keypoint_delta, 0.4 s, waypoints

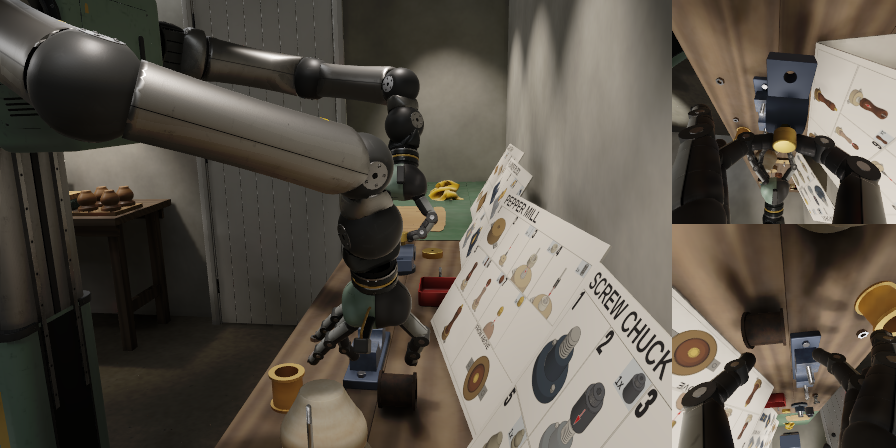R 50 351 733, 7 90 42, -98 -3 21, 65, tips 0 -43 145, 23 95 135, 0 41 147, -23 95 135. L 113 252 1001, -9 91 -41, 98 0 -20, 16, tips 0 18 129, 23 -87 141, 0 -16 131, -23 -77 146. Base. Camera 435, -1 21 98, 100 4 0

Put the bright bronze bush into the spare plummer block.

R338504502521486511514490524t500499500i500507495m500501500r500508493 L499496499485501504514501498t500488492i500498499m500520487r500500500 B500500500
